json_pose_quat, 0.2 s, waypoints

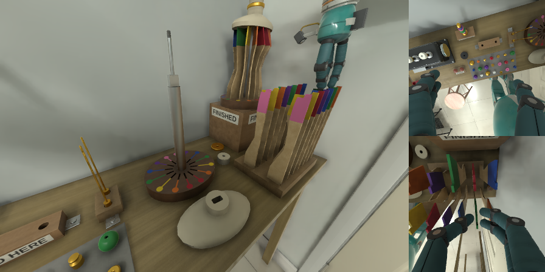R 447 -440 1018, -12 -10 -99, 30 -95 6, 9, tips 0 -14 145, 12 13 146, -12 13 146. L 340 322 1126, 1 0 -100, 0 -100 1, 126, tips 0 75 145, 12 -74 147, -12 -74 147. Base. Head -19 27. Camera 195 -30 1054, 84 -29 -45, -32 -95 0
{"right": {"position": [0.447, -0.440, 1.018], "rotation": [0.039, 0.986, 0.150, -0.065], "gripper": 0.009, "thumb": [0.000, -0.014, 0.145], "index": [0.012, 0.013, 0.146], "middle": [-0.012, 0.013, 0.146]}, "left": {"position": [0.340, 0.322, 1.126], "rotation": [0.003, 1.000, 0.001, 0.005], "gripper": 0.126, "thumb": [0.000, 0.075, 0.145], "index": [0.012, -0.074, 0.147], "middle": [-0.012, -0.074, 0.147]}, "base": [0.000, 0.000, 0.000], "head": [-0.330, 0.471]}

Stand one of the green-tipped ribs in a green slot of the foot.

{"right": {"position": [0.447, -0.439, 1.009], "rotation": [0.039, 0.986, 0.150, -0.064], "gripper": 0.010}, "left": {"position": [0.340, 0.322, 1.127]}, "head": [-0.329, 0.469]}
